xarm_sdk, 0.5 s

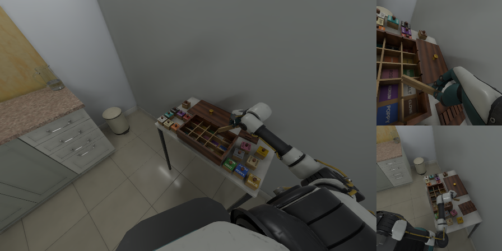R 452 -464 146, 4 -1 -100, 98 -17 4, 0, tips 16 39 124, 28 51 125, 9 54 125, -10 40 62, -19 36 58. Base. Camera 65 -34 699, 63 -23 -74, -35 -94 0
arm.set_servo_cartesian([452.4, -464.1, 145.8, 177.6, 0.1, 80.1])
arm.set_gripper_position(0)
arm.move_thumb(15.9, 38.9, 124.1)
arm.move_index(28.3, 51.3, 125.2)
arm.move_middle(9.2, 54.3, 124.7)
arm.move_ring(-9.8, 39.9, 62.3)
arm.move_little(-18.8, 35.8, 58.3)
base.move(0.0, 0.0, 0.0)

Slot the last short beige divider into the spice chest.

arm.set_servo_cartesian([437.1, -401.2, 141.5, 176.6, -0.4, 103.5])
arm.move_thumb(20.0, 72.4, 106.4)
arm.move_index(19.8, 36.1, 117.6)
arm.move_middle(4.7, 39.7, 116.2)
arm.move_ring(-10.0, 40.0, 61.8)
arm.move_little(-17.8, 35.8, 58.6)
base.move(-0.1, 0.0, 0.0)
